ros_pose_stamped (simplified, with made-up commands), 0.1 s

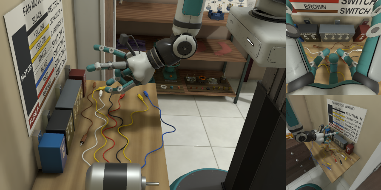R 561 135 141, 82 -1 -57, -46 -61 -65, 89, tips 0 -119 127, 112 -36 129, 11 15 146, 13 -17 93, -18 -6 147. Base. Camera 492 847 556, -4 -85 -53, -100 1 7
pose: {position: {x: 0.5609, y: 0.1353, z: 0.1411}, orientation: {x: -0.794, y: 0.395, z: -0.417, w: 0.202}}
gripper: {position: 0.0894}
thumb: {thumb_x: 0.0000, thumb_y: -0.1188, thumb_z: 0.1273}
index: {index_x: 0.1122, index_y: -0.0361, index_z: 0.1292}
middle: {middle_x: 0.0106, middle_y: 0.0149, middle_z: 0.1465}
ring: {ring_x: 0.0128, ring_y: -0.0167, ring_z: 0.0934}
little: {little_x: -0.0180, little_y: -0.0061, little_z: 0.1467}
base: {forward: 0.0000, left: 0.0000, turn_left: 0.000}

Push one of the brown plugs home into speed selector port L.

pose: {position: {x: 0.5598, y: 0.1403, z: 0.1425}, orientation: {x: -0.789, y: 0.396, z: -0.419, w: 0.212}}
gripper: {position: 0.0895}
thumb: {thumb_x: 0.0000, thumb_y: -0.1189, thumb_z: 0.1271}
index: {index_x: 0.1122, index_y: -0.0360, index_z: 0.1292}
middle: {middle_x: 0.0104, middle_y: 0.0150, middle_z: 0.1464}
ring: {ring_x: 0.0128, ring_y: -0.0168, ring_z: 0.0939}
little: {little_x: -0.0181, little_y: -0.0059, little_z: 0.1469}
